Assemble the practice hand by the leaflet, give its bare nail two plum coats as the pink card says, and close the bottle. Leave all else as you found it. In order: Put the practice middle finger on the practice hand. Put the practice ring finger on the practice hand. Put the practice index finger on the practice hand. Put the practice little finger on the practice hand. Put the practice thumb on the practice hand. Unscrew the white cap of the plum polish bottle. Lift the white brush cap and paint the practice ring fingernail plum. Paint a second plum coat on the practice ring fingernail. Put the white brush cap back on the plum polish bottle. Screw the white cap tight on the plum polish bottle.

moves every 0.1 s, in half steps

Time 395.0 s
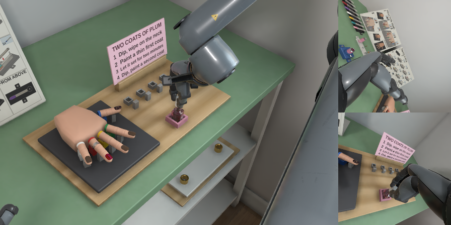C543 R520655428497600503475496597008t516533623i524557625m506558625r486543556e584544425 L449609317502485599596473494096t517513622i529394623m506393625r482393621e542628218

Rt502514496
hold
hold
Rt502516495i500492497
hold
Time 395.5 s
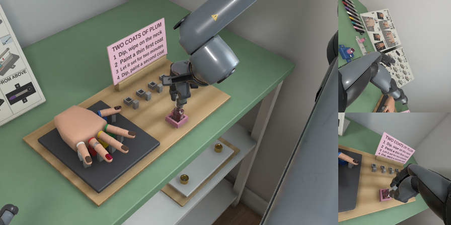C543 R520655428497600503475496597008t517533623i524557624m506558625r486543556e584544425 L449609317502485599596473494096t517513622i529394623m506393625r482393621e542628218

hold
hold
hold
hold
hold
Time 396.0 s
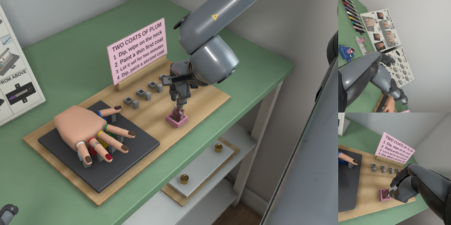C543 R520655428497600503475496597008t517533623i524557624m506558625r486543556e584544425 L449609317502485599596473494096t517513622i529394623m506393625r482393621e542628218

hold
hold
hold
hold
hold
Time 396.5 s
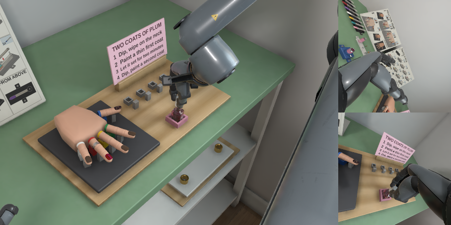C543 R520655428497600503475496597008t517533623i524557624m506558625r486543556e584544425 L449609317502485599596473494096t517513622i529394623m506393625r482393621e542628218

hold
hold
hold
hold
hold
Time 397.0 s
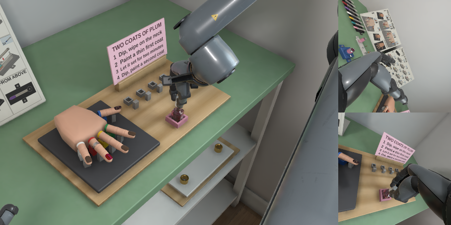C543 R520655428497600503475496597008t517533623i524557624m506558625r486543556e584544425 L449609317502485599596473494096t517513622i529394623m506393625r482393621e542628218

hold
hold
hold
hold
hold
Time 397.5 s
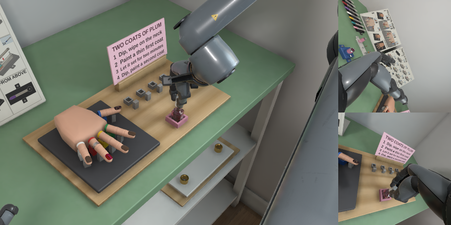C543 R520655428497600503475496597008t517533623i524557624m506558625r486543556e584544425 L449609317502485599596473494096t517513622i529394623m506393625r482393621e542628218

hold
hold
Rt503517495
hold
hold
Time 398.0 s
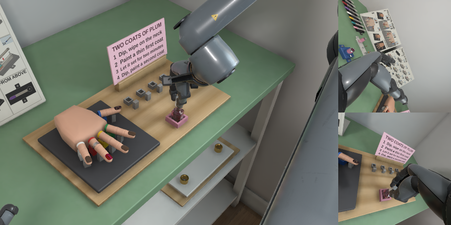C543 R520655428497600503475496597008t517534624i524557625m506558625r486543556e584544425 L449609317502485599596473494096t517513622i529394623m506393625r482393621e542628218

hold
hold
Rt502513496i500492497m500493497
hold
hold
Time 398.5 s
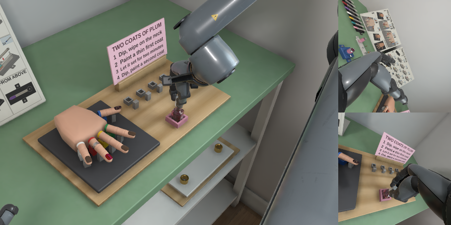C543 R520655428497600503475496597008t517534624i524557625m506559625r486543556e584544425 L449609317502485599596473494096t517513622i529394623m506393625r482393621e542628218

hold
hold
hold
hold
hold
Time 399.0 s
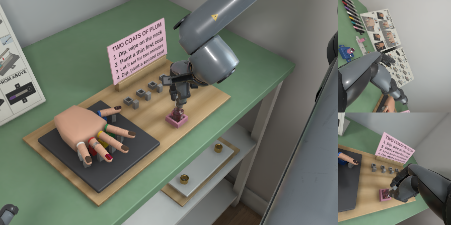C543 R520655428497600503475496597008t517534624i524557624m506558625r486543556e584544425 L449609317502485599596473494096t517513622i529394623m506393625r482393621e542628218

hold
hold
hold
hold
hold
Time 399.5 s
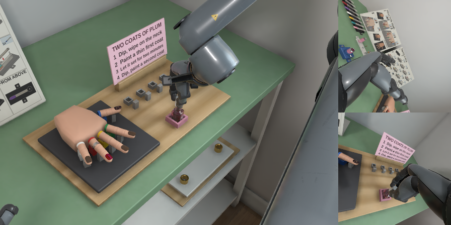C543 R520655428497600503475496597008t517534624i524557624m506558625r486543556e584544425 L449609317502485599596473494096t517513622i529394623m506393625r482393621e542628218

hold
hold
hold
hold
hold
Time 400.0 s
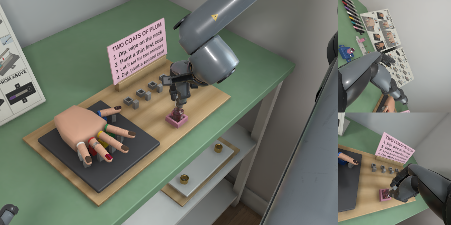C543 R520655428497600503475496597008t517534624i524557624m506558625r486543556e584544425 L449609317502485599596473494096t517513622i529394623m506393625r482393621e542628218

hold
hold
hold
hold
hold
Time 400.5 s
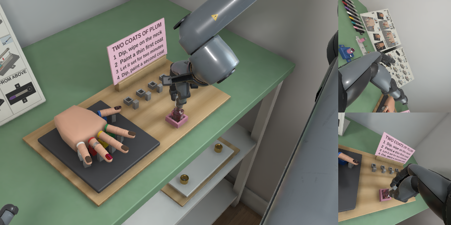C543 R520655428497600503475496597008t517534624i524557624m506558625r486543556e584544425 L449609317502485599596473494096t517513622i529394623m506393625r482393621e542628218

hold
hold
hold
hold
hold
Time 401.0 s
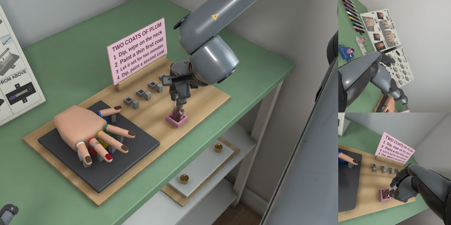C543 R520655428497600503475496597008t517534624i524557624m506558625r486543556e584544425 L449609317502485599596473494096t517513622i529394623m506393625r482393621e542628218

hold
hold
hold
hold
hold
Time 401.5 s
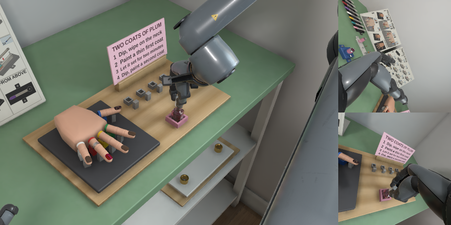C543 R520655428497600503475496597008t517534624i524557624m506558625r486543556e584544425 L449609317502485599596473494096t517513622i529394623m506393625r482393621e542628218

hold
hold
hold
hold
hold
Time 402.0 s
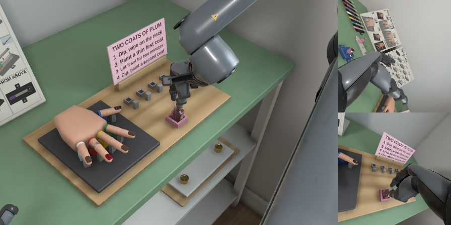C543 R520655428497600503475496597008t517534624i524557624m506558625r486543556e584544425 L449609317502485599596473494096t517513622i529394623m506393625r482393621e542628218

hold
hold
hold
hold
Rt501514495i500493497
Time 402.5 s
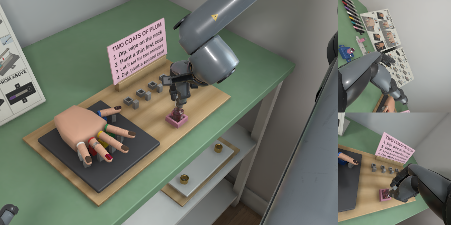C543 R520655428497600503475496597008t517534624i524557624m506558625r486543556e584544425 L449609317502485599596473494096t517513622i529394623m506393625r482393621e542628218

hold
hold
hold
hold
hold
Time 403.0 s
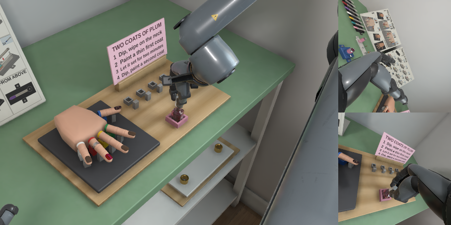C543 R520655428497600503475496597008t517534623i524557624m506559625r486543556e584544425 L449609317502485599596473494096t517513622i529394623m506393625r482393621e542628218

hold
hold
hold
hold
hold
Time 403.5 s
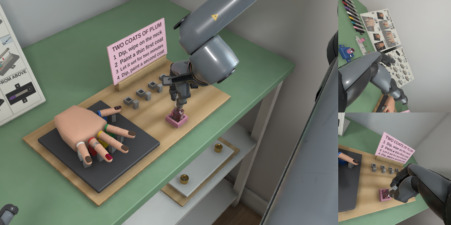C543 R520655428497600503475496597008t517534623i524557624m506559625r486543556e584544425 L449609317502485599596473494096t517513622i529394623m506393625r482393621e542628218

hold
hold
hold
hold
hold
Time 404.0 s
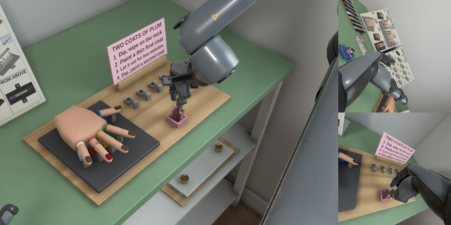C543 R520655428497600503475496597008t517534623i524557624m506559625r486543556e584544425 L449609317502485599596473494096t517513622i529394623m506393625r482393621e542628218

hold
hold
hold
hold
hold
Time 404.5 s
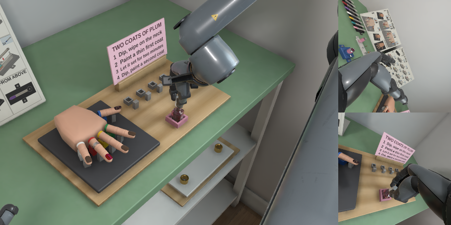C543 R520655428497600503475496597008t517534623i524557624m506559625r486543556e584544425 L449609317502485599596473494096t517513622i529394623m506393625r482393621e542628218

hold
hold
hold
hold
hold
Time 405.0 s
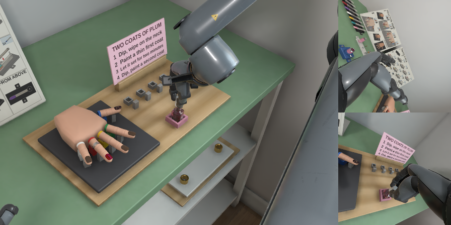C543 R520655428497600503475496597008t517534623i524557624m506559625r486543556e584544425 L449609317502485599596473494096t517513622i529394623m506393625r482393621e542628218

hold
hold
hold
hold
hold
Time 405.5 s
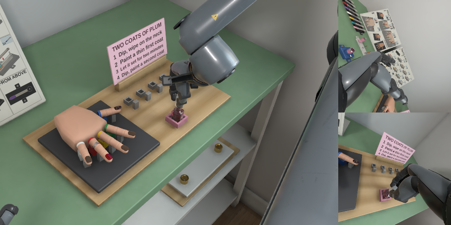C543 R520655428497600503475496597008t517534623i524557624m506559625r486543556e584544425 L449609317502485599596473494096t517513622i529394623m506393625r482393621e542628218

hold
hold
hold
hold
hold
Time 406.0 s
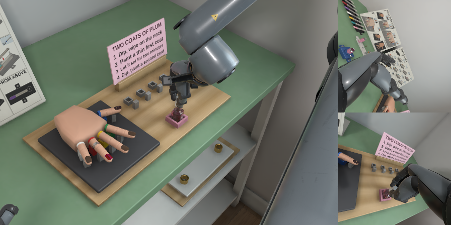C543 R520655428497600503475496597008t517534623i524557624m506559625r486543556e584544425 L449609317502485599596473494096t517513622i529394623m506393625r482393621e542628218

hold
hold
hold
hold
hold
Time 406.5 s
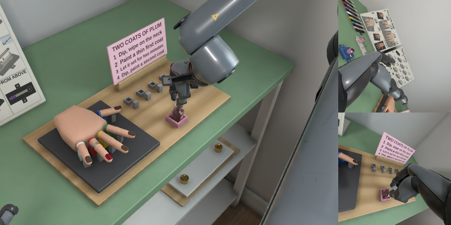C543 R520655428497600503475496597008t517534623i524557624m506559625r486543556e584544425 L449609317502485599596473494096t517513622i529394623m506393625r482393621e542628218

hold
hold
hold
hold
hold
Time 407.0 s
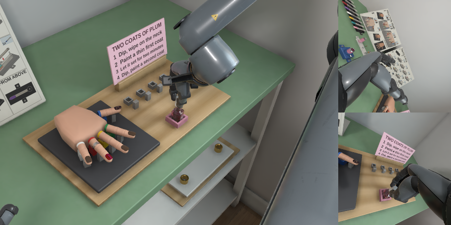C543 R520655428497600503475496597008t517534623i524557624m506559625r486543556e584544425 L449609317502485599596473494096t517513622i529394623m506393625r482393621e542628218

hold
hold
Rt502514496i500494498
hold
hold
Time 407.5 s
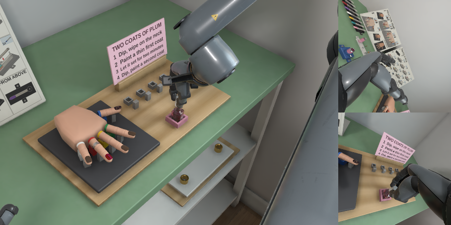C543 R520655428497600503475496597008t517534623i524558624m506559625r486543556e584544425 L449609317502485599596473494096t517513622i529394623m506393625r482393621e542628218

hold
hold
hold
Rt502515495i500493498
Rt502516495m500492497
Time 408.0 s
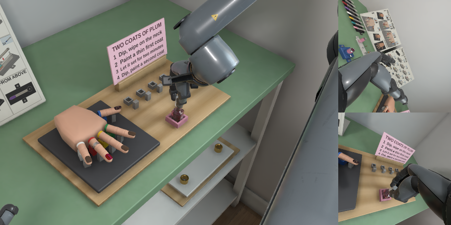C543 R520655428497600503475496597008t517534623i524558624m506559625r486543556e584544425 L449609317502485599596473494096t517513622i529394623m506393625r482393621e542628218

Ri500492498
Rm500492496
Rm500491496
hold
hold
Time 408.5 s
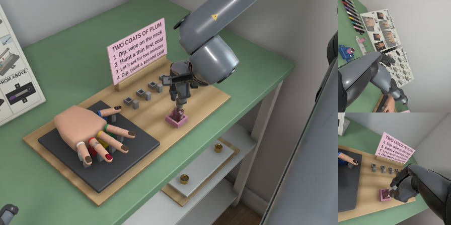C543 R520655428497600503475496597008t517534623i524558625m506559625r486543556e584544425 L449609317502485599596473494096t517513622i529394623m506393625r482393621e542628218

hold
hold
hold
hold
hold
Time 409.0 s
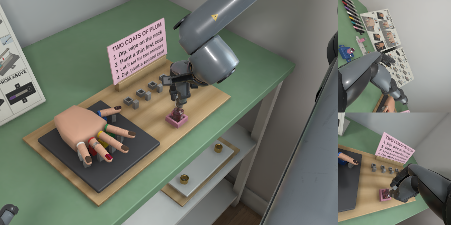C543 R520655428497600503475496597008t517534623i524558625m506559625r486543556e584544425 L449609317502485599596473494096t517513622i529394623m506393625r482393621e542628218

hold
hold
hold
hold
hold
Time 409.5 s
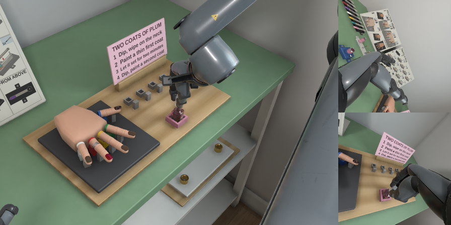C543 R520655428497600503475496597008t517534623i524558625m506559625r486543556e584544425 L449609317502485599596473494096t517513622i529394623m506393625r482393621e542628218

hold
hold
hold
hold
hold
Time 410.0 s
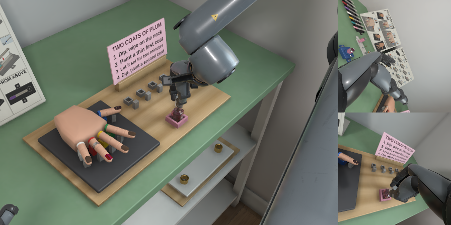C543 R520655428497600503475496597008t517534623i524558625m506559625r486543556e584544425 L449609317502485599596473494096t517513622i529394623m506393625r482393621e542628218

hold
hold
hold
hold
hold
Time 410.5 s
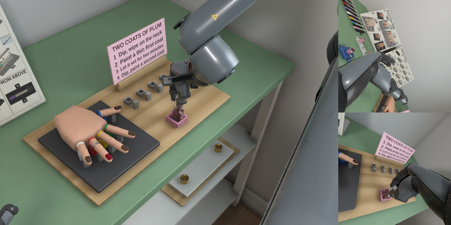C543 R520655428497600503475496597008t517534623i524558625m506559625r486543556e584544425 L449609317502485599596473494096t517513622i529394623m506393625r482393621e542628218

hold
hold
hold
hold
hold
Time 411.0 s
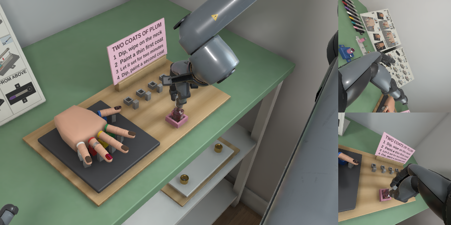C543 R520655428497600503475496597008t517534623i524558625m506559625r486543556e584544425 L449609317502485599596473494096t517513622i529394623m506393625r482393621e542628218

hold
hold
hold
hold
hold
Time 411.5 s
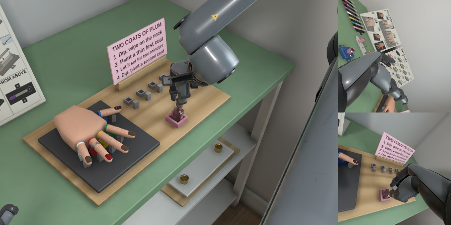C543 R520655428497600503475496597008t517534623i524558625m506559625r486543556e584544425 L449609317502485599596473494096t517513622i529394623m506393625r482393621e542628218

hold
hold
hold
hold
hold
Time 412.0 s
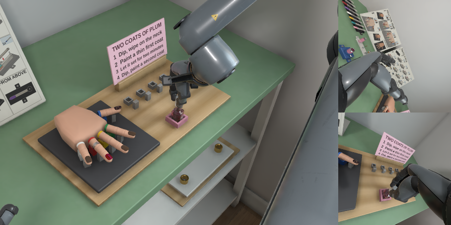C543 R520655428497600503475496597008t517534623i524558625m506559625r486543556e584544425 L449609317502485599596473494096t517513622i529394623m506393625r482393621e542628218

hold
hold
hold
hold
hold
